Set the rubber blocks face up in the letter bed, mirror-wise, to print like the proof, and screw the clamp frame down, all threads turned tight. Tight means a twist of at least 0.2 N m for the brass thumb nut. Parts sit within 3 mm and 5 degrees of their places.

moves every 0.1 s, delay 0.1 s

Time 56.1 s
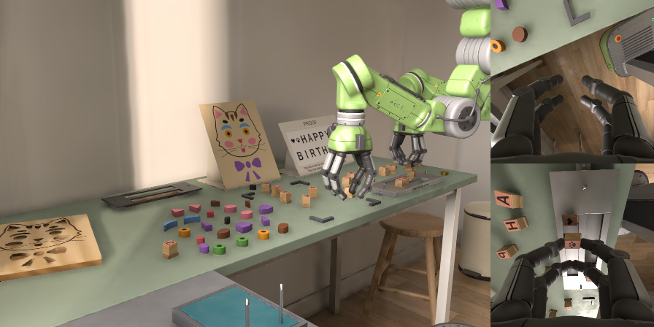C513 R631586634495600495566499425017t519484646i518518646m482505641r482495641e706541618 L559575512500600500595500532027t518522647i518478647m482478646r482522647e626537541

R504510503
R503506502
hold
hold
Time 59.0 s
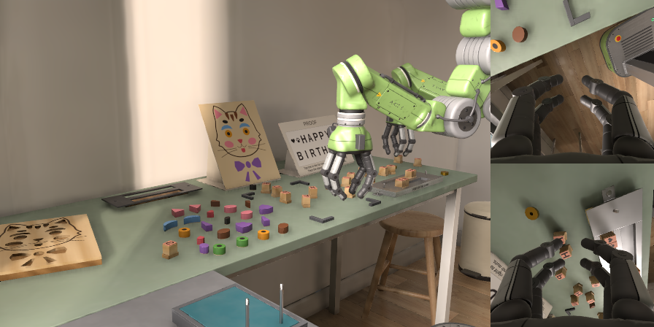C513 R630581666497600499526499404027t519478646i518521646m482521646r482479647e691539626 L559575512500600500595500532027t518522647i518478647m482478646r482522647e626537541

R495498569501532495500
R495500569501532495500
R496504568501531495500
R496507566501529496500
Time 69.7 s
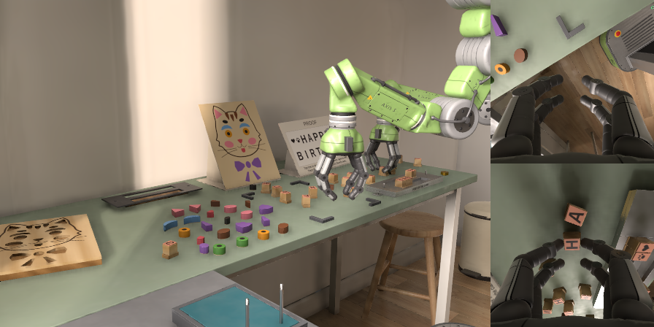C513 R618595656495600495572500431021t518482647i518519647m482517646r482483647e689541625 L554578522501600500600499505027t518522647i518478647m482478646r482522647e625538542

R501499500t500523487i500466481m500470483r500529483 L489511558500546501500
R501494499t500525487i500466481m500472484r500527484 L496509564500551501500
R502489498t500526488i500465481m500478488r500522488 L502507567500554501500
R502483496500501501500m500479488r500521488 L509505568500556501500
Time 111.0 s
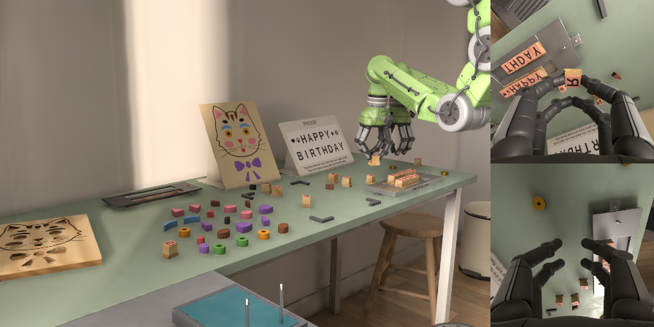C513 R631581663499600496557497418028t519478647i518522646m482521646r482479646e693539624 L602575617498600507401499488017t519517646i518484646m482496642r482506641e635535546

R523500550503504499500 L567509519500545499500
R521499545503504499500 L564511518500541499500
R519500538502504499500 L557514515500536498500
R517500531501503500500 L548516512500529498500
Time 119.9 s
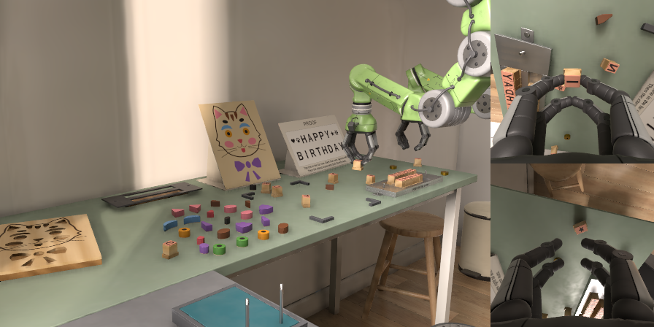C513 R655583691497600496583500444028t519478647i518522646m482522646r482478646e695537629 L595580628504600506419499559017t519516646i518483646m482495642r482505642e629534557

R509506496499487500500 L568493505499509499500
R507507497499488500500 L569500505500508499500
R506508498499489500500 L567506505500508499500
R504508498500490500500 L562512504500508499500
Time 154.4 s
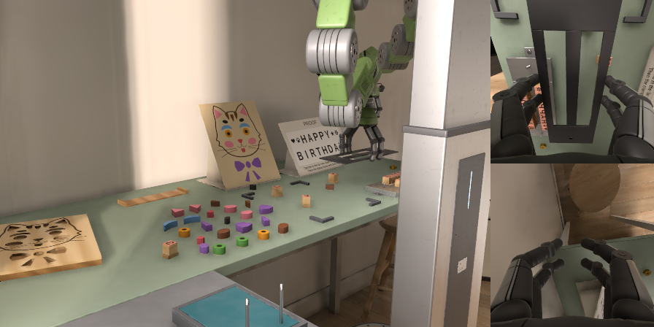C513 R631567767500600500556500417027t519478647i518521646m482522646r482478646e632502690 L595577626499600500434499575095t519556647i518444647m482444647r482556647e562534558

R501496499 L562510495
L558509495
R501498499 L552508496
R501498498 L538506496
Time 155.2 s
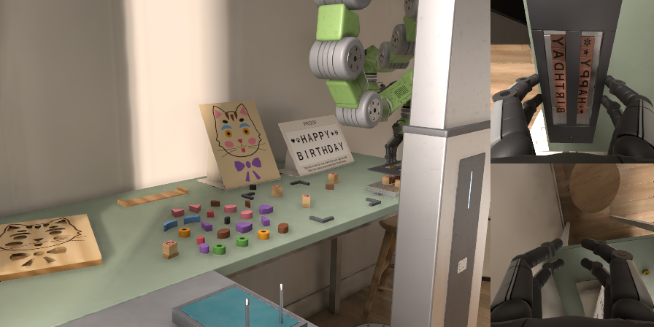C513 R632565768500600500556500417027t519478647i518521646m482522646r482478646e632501690 L629586624499600500434500575095t519556647i518444647m482444647r482556647e576535569

L500509499
hold
hold
hold
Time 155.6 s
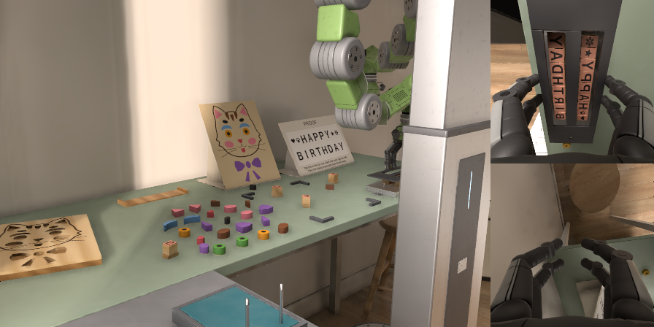C513 R631566768500600500556500417027t519478647i518521646m482522646r482478646e632501690 L629590624500600500434500575095t519556647i518444647m482444647r482556647e576537569

hold
hold
hold
R499498498 L500499498
hold
R500498498
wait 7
L499502498
L498504498499500500500
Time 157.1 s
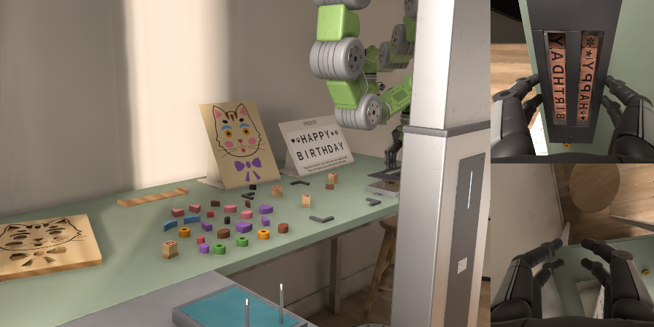C513 R631565768500600500556500417027t519478647i518521646m482522646r482478646e632501690 L629590624500600500434500575095t519556647i518444647m482444647r482556647e576537569

L499504498
L500503499
L500504499
L500505499
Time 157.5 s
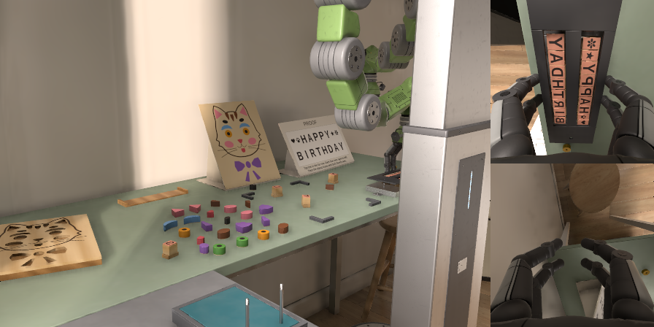C513 R631565768500600500556500417027t519478647i518521646m482522646r482478646e632501690 L628592624500600499434501575095t519556647i518444647m482444647r482556647e576537569

L500505499
L500504499
L499504499
L500504498
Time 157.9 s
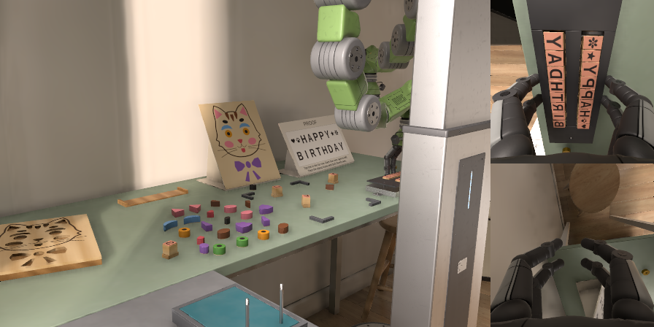C513 R631565768500600500556500417027t519478647i518521646m482522646r482478646e632501690 L628594624500600499434501575095t519556647i518444647m482444647r482556647e576538569

L500504498
L500503499
L499502499
hold
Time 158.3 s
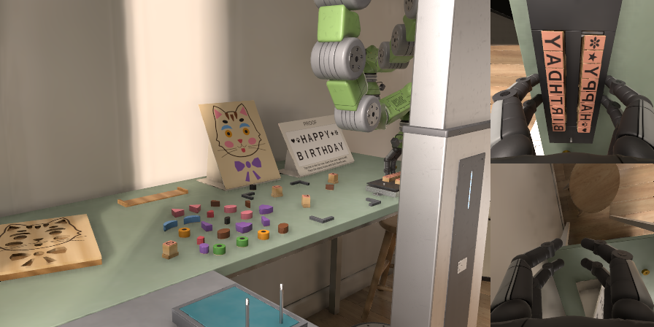C513 R631565768500600500556500417027t519478647i518521646m482522646r482478646e632501690 L628596624500600499434500575096t519556647i518444647m482444647r482556647e575538569

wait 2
Lt500496501i500506501m500506501r500494501
Lt500499500i500500501m500500501r500500501
Lt500501500i500499500m500499500r500501500
Lt500502500i500498500m500498500r500501500
Lt500503500i500498500m500498500r500502500
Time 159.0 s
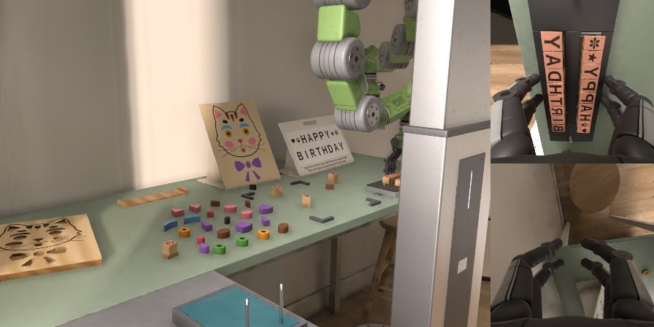C513 R631565768500600500556500417027t519478647i518521646m482522646r482478646e632501690 L628596624500600499434501575098t519557647i518442648m482443647r482557648e575538568

L500499499t500503500i500497500m500497500r500503500
L500490499t500503500r500504500
L500480499t500503500i500499500r500502500
L500478499i500499499m500499499
L501482499i500499499m500499499r500500499
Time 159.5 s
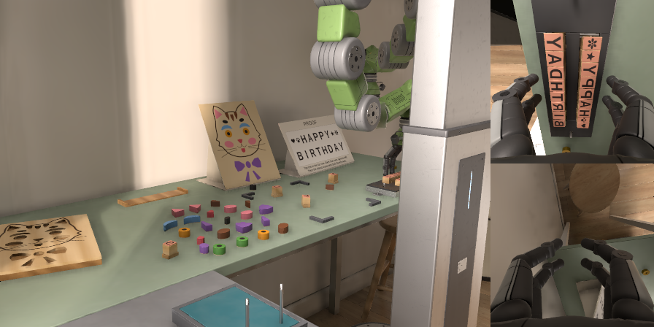C513 R631565768500600500556500417027t519478647i518521646m482522646r482478646e632501690 L628592624500600499434501575105t519561647i518440648m482440647r482561648e575537569

L501483499m500498499r500501499
L500483499501500500500i500499500
L500486499i500499500m500499500
L500490498
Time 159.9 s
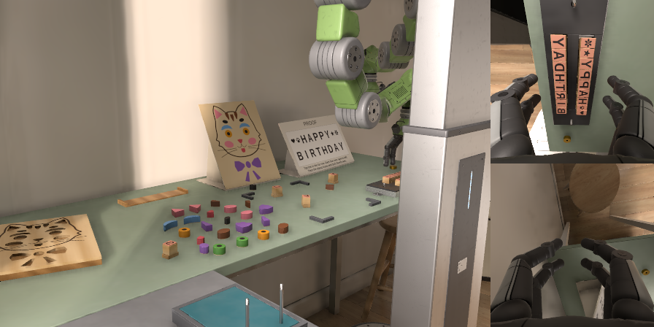C513 R631565768500600500556500417027t519478647i518521646m482522646r482478646e632501690 L628585624500600500434500575107t519562647i518439647m482439646r482561647e576536569

hold
L500498499
hold
hold
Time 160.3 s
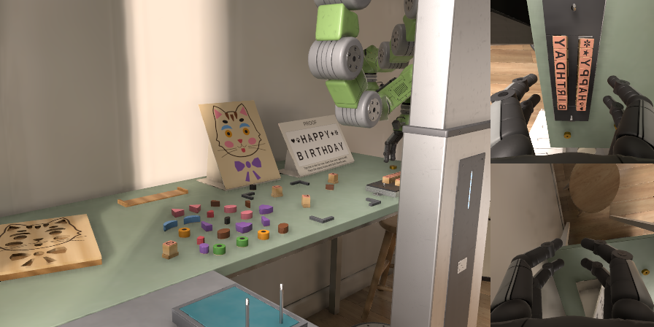C513 R631565768500600500556500417027t519478647i518521646m482522646r482478646e632501690 L628582624500600500434500575108t519562647i518438647m482438647r482562647e576535569

B498498500
B492492500
B483484500
B474476500
L505500498500500501500 B465469499
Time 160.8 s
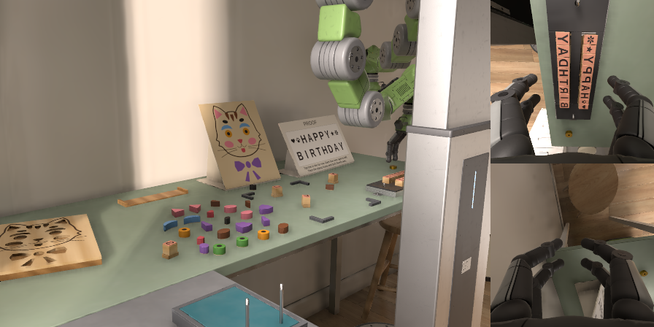C513 R636565767501600500556499417027t519478647i518521646m482522646r482478646e641501689 L634582624501600500434500575108t519562647i518438647m482438647r482562647e585535568

B459463499
L502499499 B454459499
B452456499
B450455499
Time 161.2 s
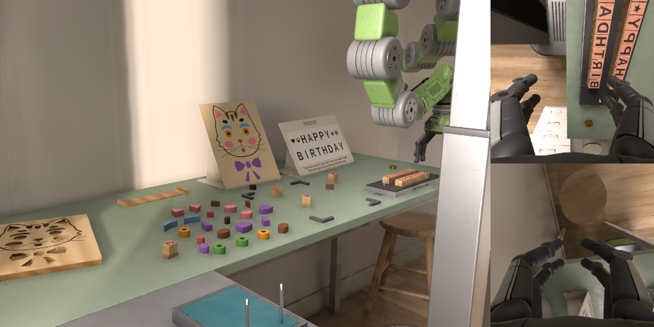C513 R659565765500600500556500417027t519478647i518521646m482522646r482478646e659501687 L655582621500600500434500575108t519562647i518438647m482438647r482562647e603535566

B451455499
L499500499 B453457499
B458461500
B463466500
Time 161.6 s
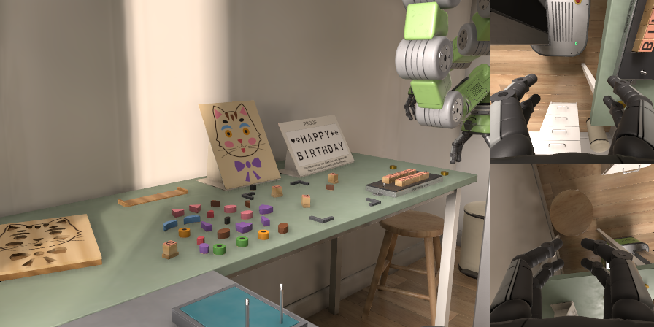C513 R687565761500600500556500417027t519478647i518521646m482522646r482478646e687501684 L683582618500600500435500576108t519562647i518438647m482438647r482562647e630535563

B470473499
B478480499
B487489500
hold
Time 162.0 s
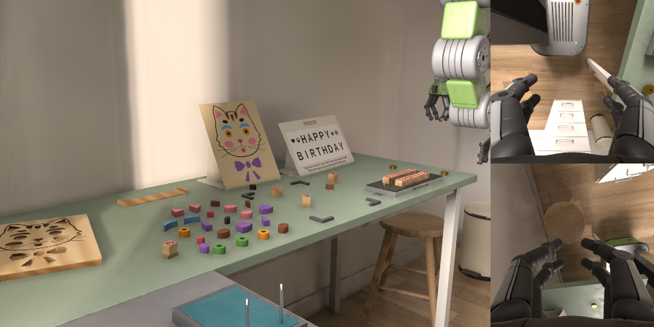C513 R705565759500600500556500417027t519478647i518521646m482522646r482478646e705501682 L701582616499600500435500576108t519562647i518438647m482438647r482562647e648535561

hold
hold
hold
R503499498
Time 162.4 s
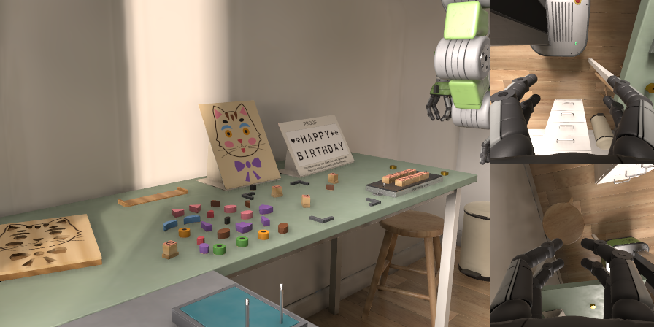C513 R705565759500600500556500417027t519478647i518521646m482522646r482478646e706501681 L701582615500600500435500576108t519562647i518438647m482438647r482562647e649535561

hold
hold
hold
hold
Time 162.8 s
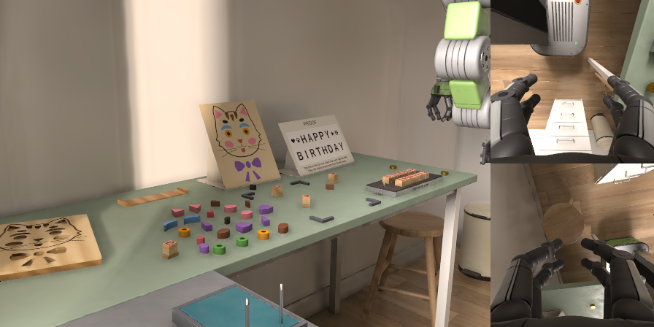C513 R706565759500600500556500417027t519478647i518521646m482522646r482478646e706501681 L702582615500600500435500576108t519562647i518438647m482438647r482562647e649535561

hold
R507499498 L494498509500499500500t500498500i500501500m500502500r500498500
R516499497 L489497520t500492500i500507500m500507500r500493500
R525499496 L483496532500498500500t500488500i500511500m500512500r500488500
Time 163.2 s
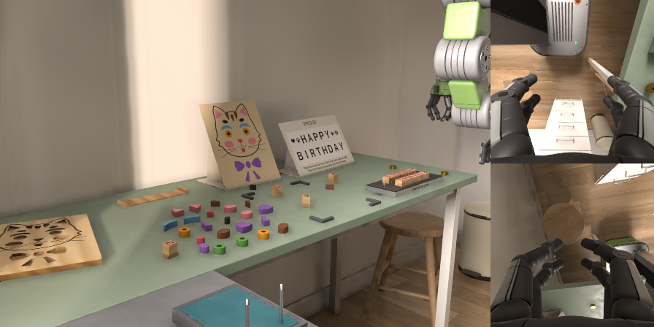C513 R706565759500600500556500417027t519478647i518521646m482522646r482478646e707501681 L701582617500600500434500575107t519562647i518438647m482438647r482562647e649535562

R530499495 L478496540501497500500i500511500m500512500r500488500
R534499495 L474496547502497499500t500494499i500511500m500512500r500488500
R536499495 L472498550502496499500t500496500i500512500m500512500r500488500
R536499494 L471501551502496499500t500496500i500512500m500512500r500488500
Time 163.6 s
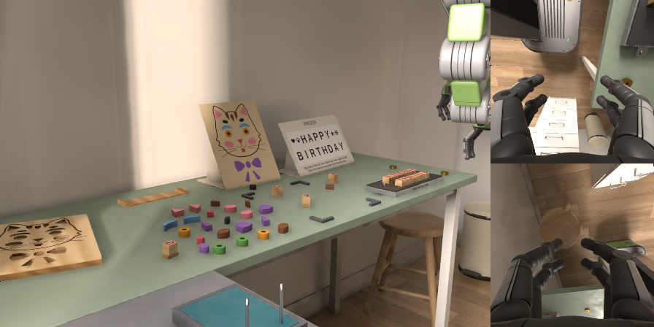C513 R721565758500600500556500417027t519478647i518521646m482522646r482478646e714502680 L691581636501600500431500573082t519550647i518452647m482453647r482547647e650532573

R535499494 L472505550502497499500t500494500i500512500m500512500r500488500
R532499494 L475511545502497499500t500492500i500512500m500512500r500488500
R527499495 L479516538502497499500t500491500i500512500m500512500r500488500
R519499496 L485520526502498500500t500490500i500506500m500505500r500495500
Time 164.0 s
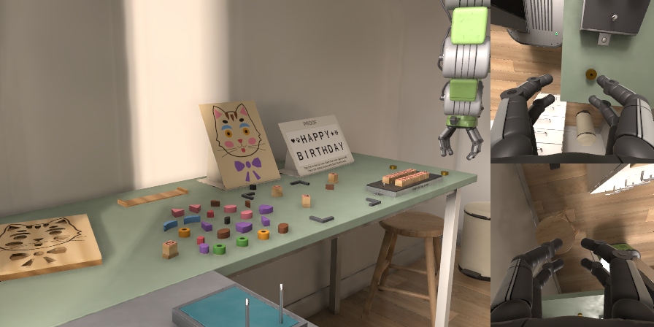C513 R733566756500600500556500417027t519478647i518521646m482522646r482478646e720501680 L681583654502600501428501569064t519544647i518464647m482465647r482535647e649529583

R511498497 L491519515t500488500i500505500m500505500r500495500
R505497497 L496512506t500488500i500504500m500503500r500497500
L499504500t500495499i500511498m500511498r500489498
R500498498 Lt500498500i500502500m500502500r500498500
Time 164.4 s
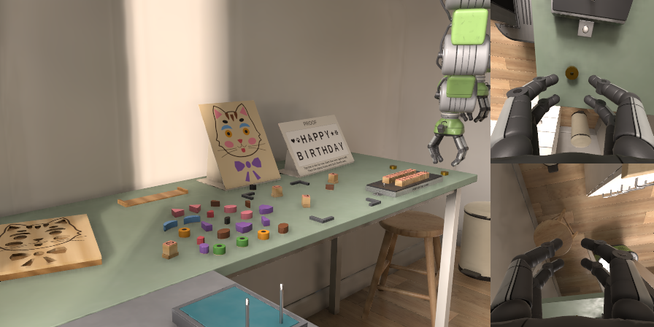C513 R739566756500600500556500417027t519478647i518521646m482522646r482478646e722500680 L676591663502600502427500568043t519530647i518472647m482472647r482528647e648528588

Lt500496499i500505499m500504499r500495499
Lt500498500i500497501m500496501r500504501
L501501499
L502506499
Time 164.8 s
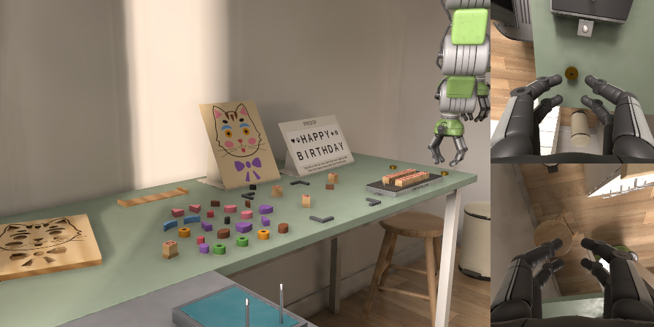C513 R739566756500600500556500417027t519478647i518521646m482522646r482478646e722500680 L676591663502600503427500568033t519526646i518476646m482476646r482524646e648528588

L502511498m500499500
L502514498
L501515499
L500513499
